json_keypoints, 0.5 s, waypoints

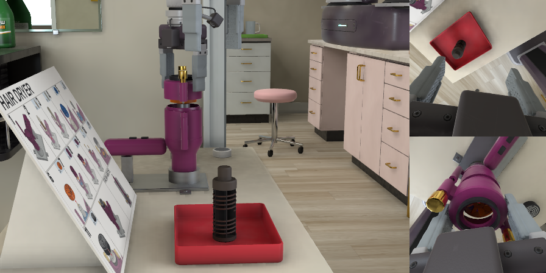R 463 -13 217, 0 0 -100, 70 -71 0, 79. L 417 233 313, 1 0 -100, -71 -70 -1, 94. Base. Camera 500 1253 361, -6 -98 -20, -100 7 0
{"right": {"points": [462.3, -13.4, 337.2, 428.0, 22.3, 217.2, 497.5, -47.9, 217.1]}, "left": {"points": [416.2, 233.2, 433.4, 377.0, 193.2, 313.0, 457.7, 273.3, 313.8]}, "base": [0.0, 0.0, 0.000]}

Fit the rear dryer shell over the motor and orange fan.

{"right": {"points": [461.8, -15.8, 327.2, 430.9, 16.4, 207.3, 493.5, -46.9, 207.2]}, "left": {"points": [416.0, 232.1, 432.6, 376.7, 192.3, 312.1, 457.4, 272.3, 313.0]}, "base": [-0.1, 0.1, 0.000]}
